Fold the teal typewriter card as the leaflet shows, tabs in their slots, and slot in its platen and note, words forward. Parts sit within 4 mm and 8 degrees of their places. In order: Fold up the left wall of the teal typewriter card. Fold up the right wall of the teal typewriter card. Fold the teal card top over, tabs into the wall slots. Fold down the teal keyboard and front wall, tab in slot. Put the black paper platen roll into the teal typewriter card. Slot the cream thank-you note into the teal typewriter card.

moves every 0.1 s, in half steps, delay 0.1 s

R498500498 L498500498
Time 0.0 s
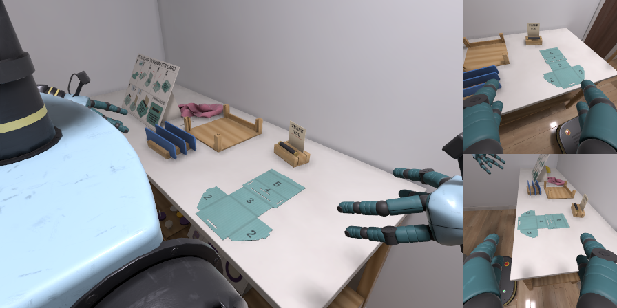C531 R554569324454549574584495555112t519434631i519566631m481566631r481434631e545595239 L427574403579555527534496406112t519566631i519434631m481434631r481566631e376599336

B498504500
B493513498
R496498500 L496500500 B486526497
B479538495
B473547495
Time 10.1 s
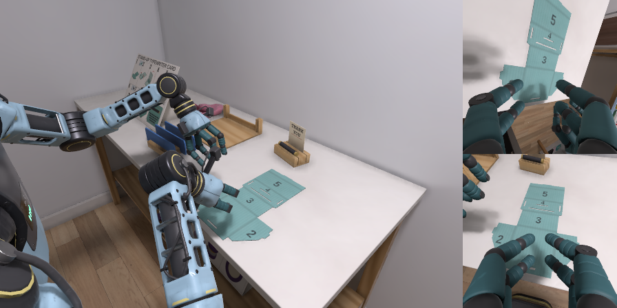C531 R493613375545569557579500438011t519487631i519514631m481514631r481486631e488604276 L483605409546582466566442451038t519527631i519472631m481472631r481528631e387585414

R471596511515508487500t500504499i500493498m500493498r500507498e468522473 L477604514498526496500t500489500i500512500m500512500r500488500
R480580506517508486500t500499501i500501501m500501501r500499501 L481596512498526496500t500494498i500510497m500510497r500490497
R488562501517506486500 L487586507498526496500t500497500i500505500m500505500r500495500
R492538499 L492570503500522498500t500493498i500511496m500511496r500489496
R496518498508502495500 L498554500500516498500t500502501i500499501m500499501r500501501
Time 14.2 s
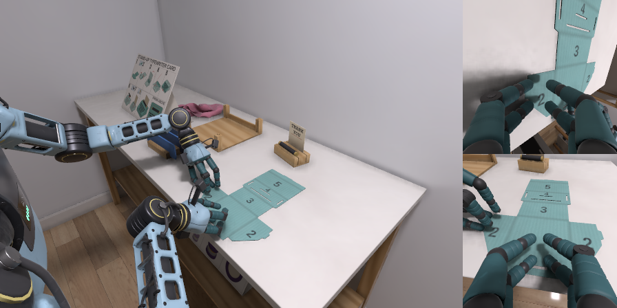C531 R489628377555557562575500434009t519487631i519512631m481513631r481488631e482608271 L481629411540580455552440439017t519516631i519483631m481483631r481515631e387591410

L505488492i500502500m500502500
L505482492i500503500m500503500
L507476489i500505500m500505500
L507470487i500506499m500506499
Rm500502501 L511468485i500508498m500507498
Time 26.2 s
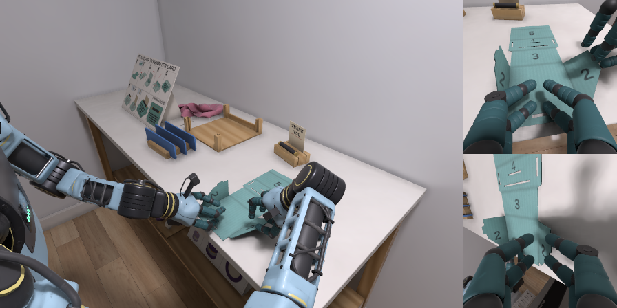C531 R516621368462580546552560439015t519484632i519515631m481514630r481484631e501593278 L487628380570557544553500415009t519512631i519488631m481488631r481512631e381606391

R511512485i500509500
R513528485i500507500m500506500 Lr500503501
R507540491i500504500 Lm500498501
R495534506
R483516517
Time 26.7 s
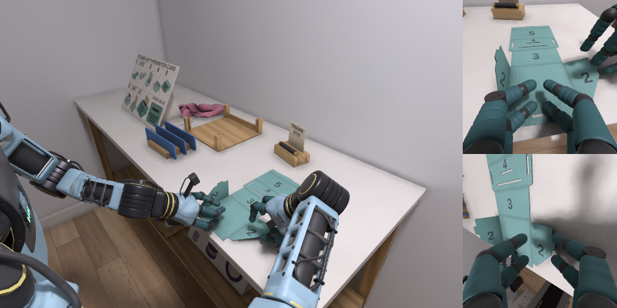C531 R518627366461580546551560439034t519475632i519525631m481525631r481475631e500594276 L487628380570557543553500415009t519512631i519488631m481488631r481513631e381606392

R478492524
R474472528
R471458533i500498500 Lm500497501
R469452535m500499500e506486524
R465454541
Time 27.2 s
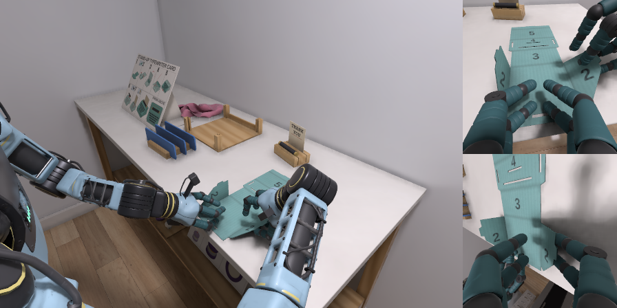C531 R513623371461580546552560439035t519475632i519526631m481526631r481475631e500594279 L487628380570557543553500415009t519512631i519488631m481488631r481512631e381606391

R460464548m500498500 Lr500503502
R454478552
R453494554 Lr500504502
R454510552
R460524548i500498500
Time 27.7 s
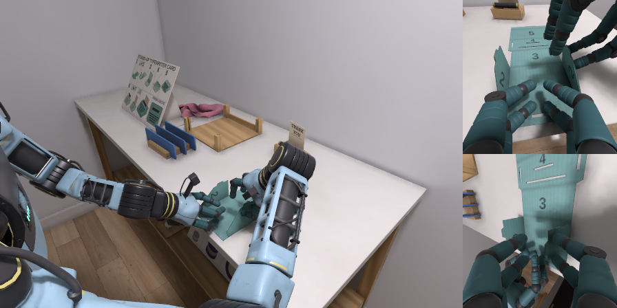C531 R504618382461580546552560439035t519475632i519526631m481525631r481475631e498592288 L487628380570557543553500415009t519512631i519488631m481487631r481512631e381606391

R467534539i500498499
R475538530
R482536520m500501500
R487530513 Lr500505501
Ri500501501
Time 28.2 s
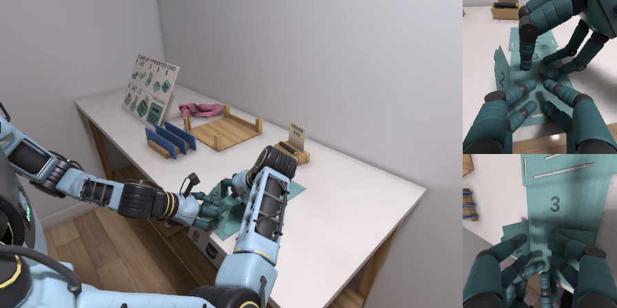C531 R499625388461580546552560439033t519475632i519524631m481525631r481475631e495593292 L487628380570557543552500415009t519512631i519488631m481488631r481512631e381606391

hold
Lm500497502
Ri500501500 Lr500505502
hold
hold
Lm500496502
hold
R498502500
Lm500495501
Ri500502500
hold
hold
Rm500502501
R500502500
Ri500502501 Lm500495502
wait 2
Rm500503501
hold
R500500498 Lr500506502
R507486491m500503500
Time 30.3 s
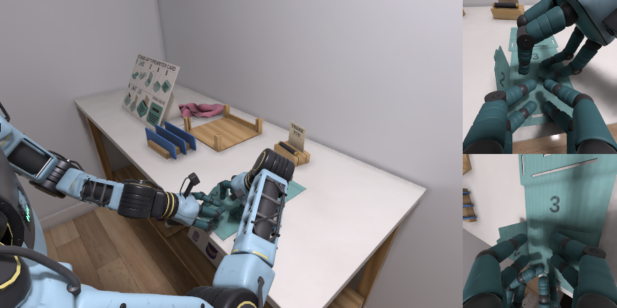C531 R499626388461580546552560439034t519475632i519525631m481524631r481475631e495594292 L487628380570556543553500415009t519512631i519488631m481488631r481512631e381606391

R514470481i500503500
R525458470i500501500
R535456459i500499500m500499500 L496506498
R542468450 L483488487
R543482446500502496500t500504500i500495500m500495500r500504500 L466468475
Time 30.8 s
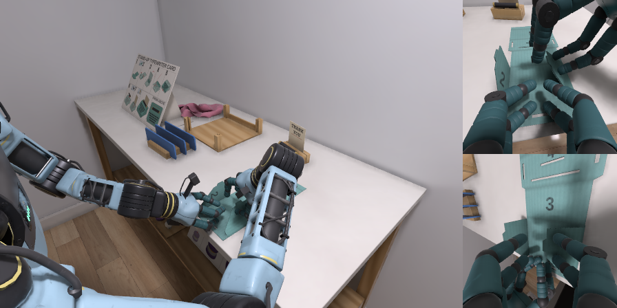C531 R503620383462580546552560439035t519475632i519526631m481526631r481475631e497593289 L487628380570557543553500415009t519512631i519488631m481487631r481513631e381606391

R528496455500506476500t500507498i500492498m500492498r500508498 L445452473
R507502467502512452500t500503500i500497500m500497500r500503500 L432448480m500502499r500498499e469498509
R490508481502514434500t500507498i500490497m500490497r500509497 L424460501m500504498r500496498e452490522
R485510489504516425500t500499501i500501501m500501501r500499501 L423474519e442482531
R483512493505516423500r500498501 L444488521500498502500r500497499e452484524
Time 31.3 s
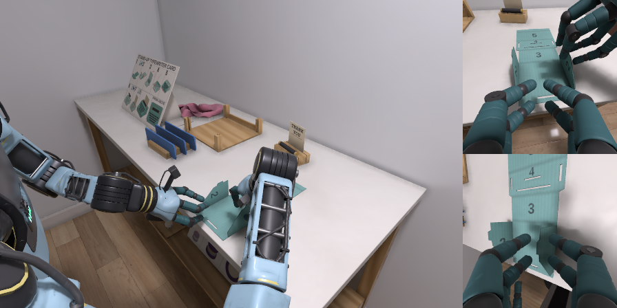C531 R508619376487586548561546436020t519481630i519518630m481518630r481482630e499595279 L475620376570557543552500415009t519512631i519488631m481486631r481515632e375606392

R483514493505518421500 L469494515m500501500
R485514491505518421500t500498500 L488498505
R485514491505518421500i500501500m500501500e481516494
R485514491505518421500e480518502
R488514495506516425500t500505500i500495500m500495500r500505500
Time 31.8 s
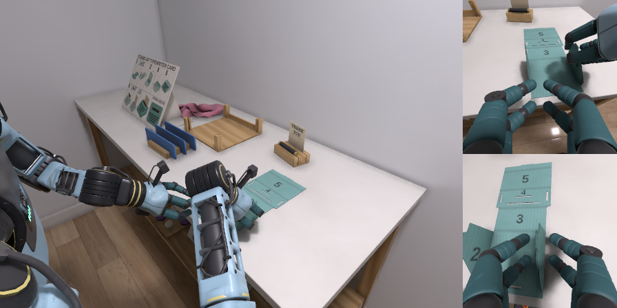C531 R507623374544575549568508427027t519478631i519521631m481522631r481479631e495599274 L470618379569558543553500415009t519512631i519488631m481487631r481513631e369604395

R494514501503512446500
R503514506t500505500i500494500m500495500r500505500
R506512505t500505500i500494500m500494500r500505500
Rt500505500i500494500m500495500r500505500
Rt500505500i500494500m500495500r500505500
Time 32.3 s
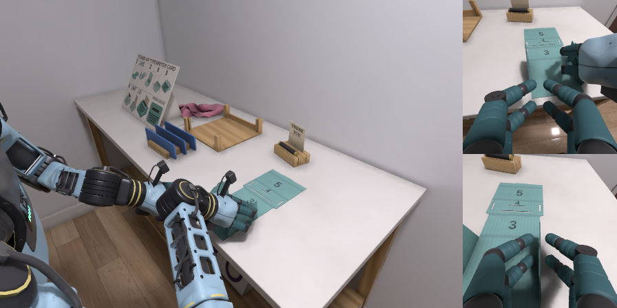C531 R507625375563562547564493424013t519485631i519515631m481515631r481485631e493601276 L470618379569558543553500415009t519512631i519488631m481487631r481513631e369604395

Rt500505500i500494500m500494500r500505500
Rt500505500i500494500m500495500r500505500
Rt500505500i500494500m500494500r500505500
Rt500505500m500494500r500505500
Rt500501500i500498500m500497500r500503500
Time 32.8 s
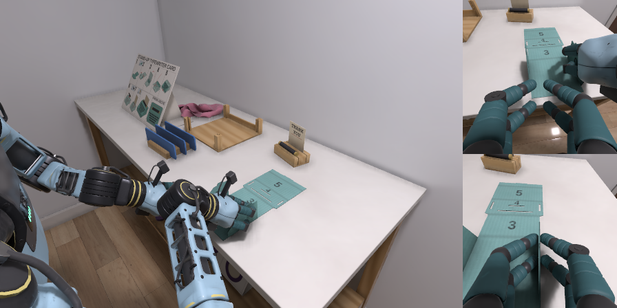C531 R507625375563562547564493424000t519492632i519507632m481508632r481492631e493601276 L470618379569558543553500415009t519512631i519488631m481487631r481513631e369604395

Rt500509495i500486492m500487493r500513493
Rt500517490i500473483m500476484r500524485
Rt500522486i500466475m500468477r500532477
Ri500468477m500470478r500530479
Rt500520488
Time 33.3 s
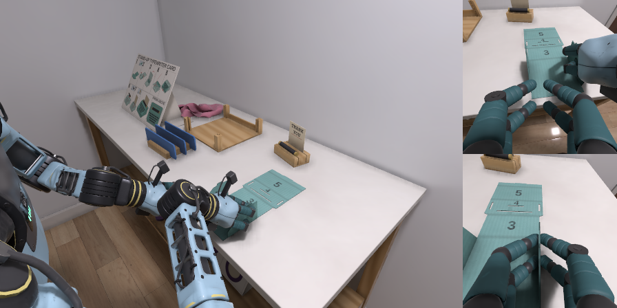C531 R507625375563562547564493424000t519494630i519506631m481505630r481494630e493601276 L470619379569558543553500415009t519512631i519488631m481487631r481513631e369604395

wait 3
R504492502491500511500
R509486507482500522500
R513482511473500532500
R513482513471500535500e513476555
R515482513469500537500e513472559
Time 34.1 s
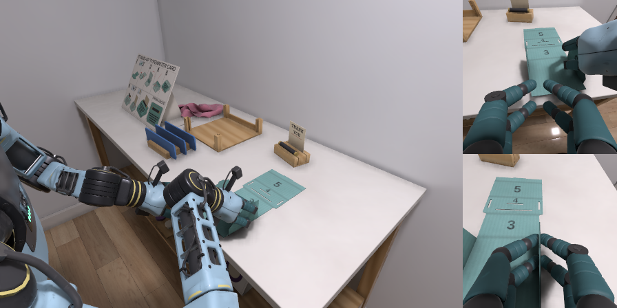C531 R509624376555573541565493424000t519494630i519506631m481505630r481494630e494598282 L470619379569558543553500415009t519512631i519488631m481487631r481513631e369604395

R515484513469500537500e511468561
R517486515469500539500e508468564
R517488515469500537500e506464566
R517490515469500537500
R517492517469500537500
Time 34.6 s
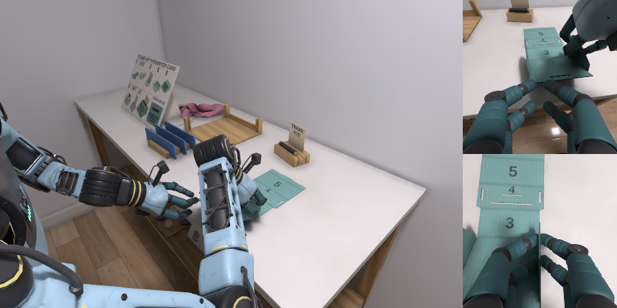C531 R512621379536590524567493426000t519494630i519506631m481505630r481494630e496593292 L470619379569558544553500415009t519512631i519488631m481487631r481513631e369604395

R517494517471500537500
R517494517471500537500
R519496514471500537500
R517498515473500534500
R511498509480500526500
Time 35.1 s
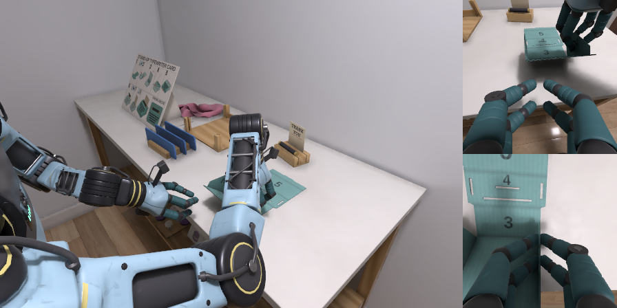C531 R515621382511599503568495427000t519494630i519506631m481505630r481494630e495583306 L470619379569558544553500415009t519512631i519488631m481487631r481513631e369604395

hold
hold
R500500496502500498500
R495500492509500489500
R489500487518500478500
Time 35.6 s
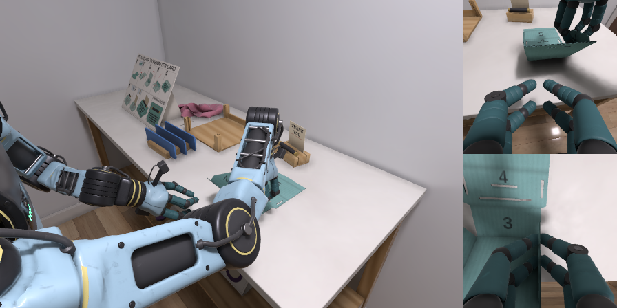C531 R516620383500600495569496427000t519494630i519506631m481505630r481494630e494577313 L470619379569558543553500415009t519512631i519488631m481487631r481513631e369604395

R483500483525500470500
R480502482527500466500
R478504480529500465500e508552431
R478504482529500465500
R478506482529500465500
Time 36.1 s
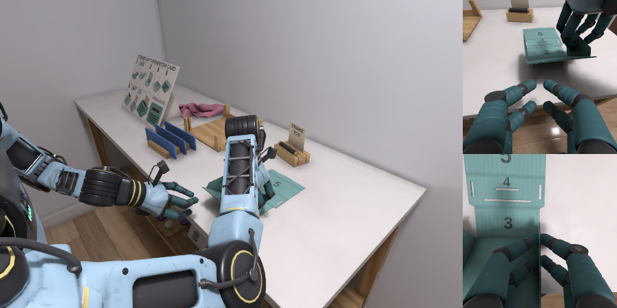C531 R514621380522597513568494427000t519494630i519506631m481505630r481494630e496589299 L470619379569558543553500415009t519512631i519488631m481487631r481513631e369604395

R478506482529500465500
R478508482529500467500
R481508484527500468500t500515492i500474484m500477486r500524486
R485506489520500478500t500505498i500491496m500492496r500509496
R492504495511500487500t500499500i500501500m500501500r500499500
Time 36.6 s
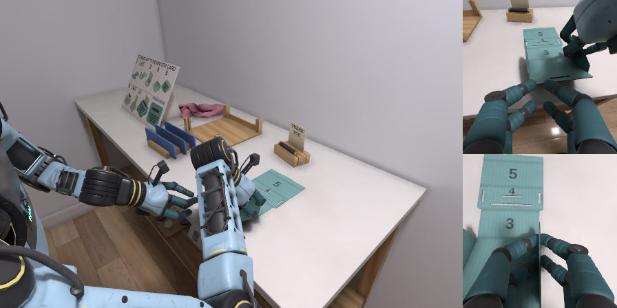C531 R510622378544584531566493425000t519494630i519506631m481506630r481494630e495596286 L470618379569558543553500415009t519512631i519488631m481487631r481513631e369604395

Rt500497500i500503500m500503500r500497500
R498500498t500495500i500505500m500504500r500495500
Rt500485500i500516499m500515500r500485500
Rt500487500i500514499
Rt500491500i500510500m500510500r500491500
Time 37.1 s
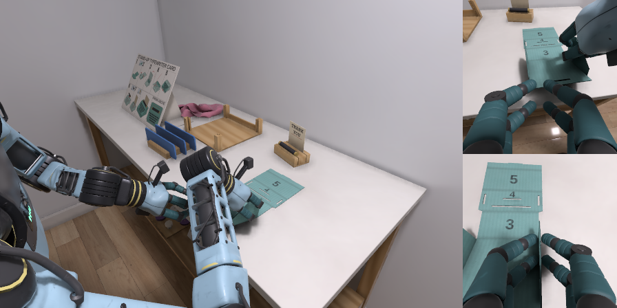C531 R510622377547582534566493425016t519483631i519515631m481515631r481484631e495597286 L470619379569558543553500415009t519512631i519488631m481487631r481513631e369604395

Rt500498500
hold
hold
hold
R502496498504496526500t500496500i500503500m500504500r500496500
R504494496506490550500e511494483 L502498500
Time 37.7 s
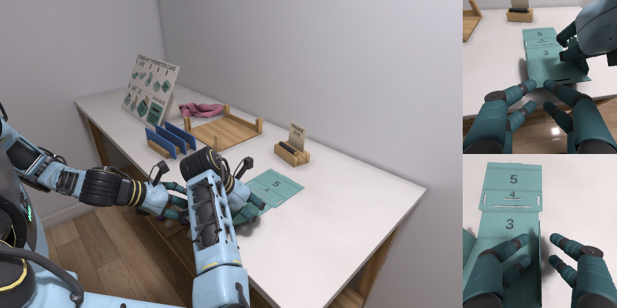C531 R510622377546582534566493425027t519478631i519522631m481521631r481479631e495597286 L470619379569558543553500415009t519512631i519488631m481487631r481513631e369604395

R505488494510486571500 L520492500
R505486494513486577500 L540486501
R505486494513486581500 L558486499
R505488494513486581500 L564488500
R505490492513486581500 L566494500
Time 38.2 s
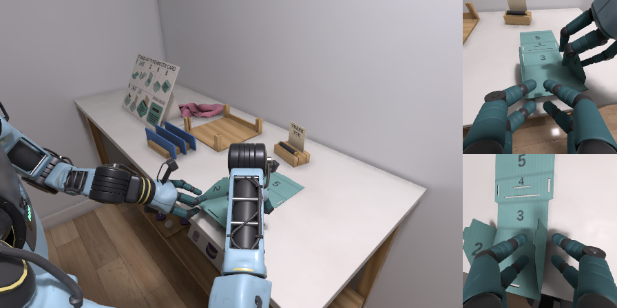C531 R510621376495591542565535433034t519475631i519525631m481525631r481475631e497596283 L478617379569558544553500415009t519512631i519488631m481487631r481513631e377605393

R503490492513486575500 L562504501500498498500e557502489
R501492494511490555500 L544522500
L524540500
L508552499
R498502498 L498554498500502500500
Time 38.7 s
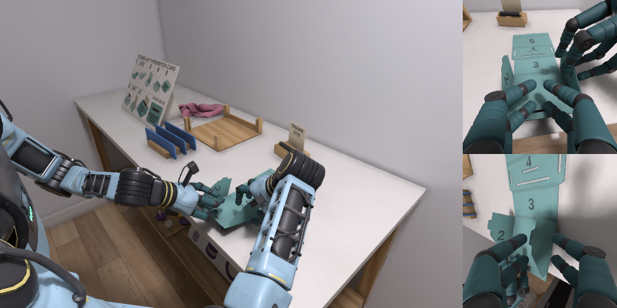C531 R510619376461580546552560439034t519475631i519525631m481525631r481475631e497595285 L487621380569557544554500416009t519512631i519488631m481487631r481513631e384606392

R500520498 L496548498
R502536496 L498538498
R502534496 L498524498
L498512500
L498512500
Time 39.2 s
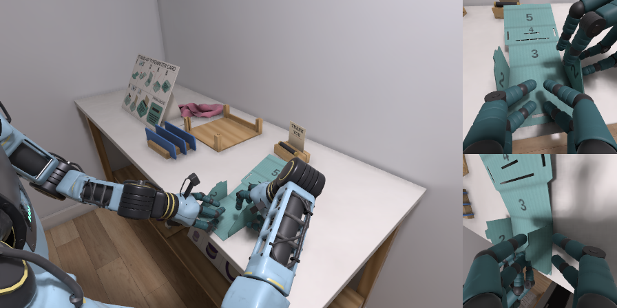C531 R510624375461580546552560439034t519475631i519525631m481525631r481475631e496596284 L486628380570557544554500416009t519512631i519488631m481487631r481513631e381607390

hold
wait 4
R498500502
R498500504
Lm500501501
hold
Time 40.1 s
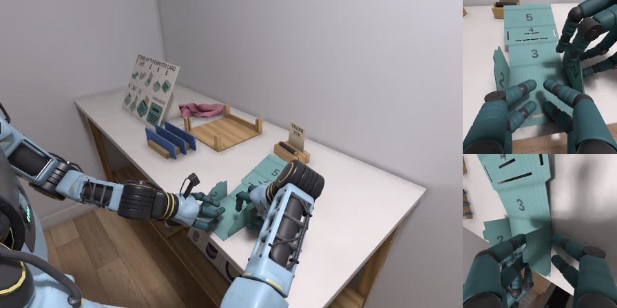C531 R510625375461580546552560439034t519475631i519525631m481525631r481475631e496596285 L486628380570557544553500415009t519512631i519488631m481487631r481513631e381607390

R500498500 Lr500499501
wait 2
R505500494
R511500487
R511500487
Lm500501500
